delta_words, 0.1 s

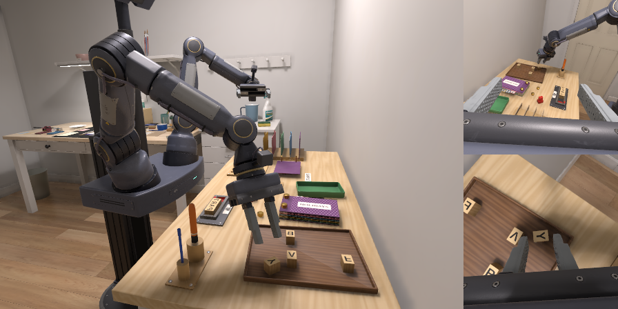R 61 312 473, 22 86 -45, -89 -1 -45, 35. L 89 70 1095, -1 16 -99, -100 -4 0, 110. Base. Camera 1172, -1 28 96, 100 4 0

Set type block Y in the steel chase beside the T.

R right 7 down 11 near 15 ccw 2 L right 0 tipaway 0 B500500500
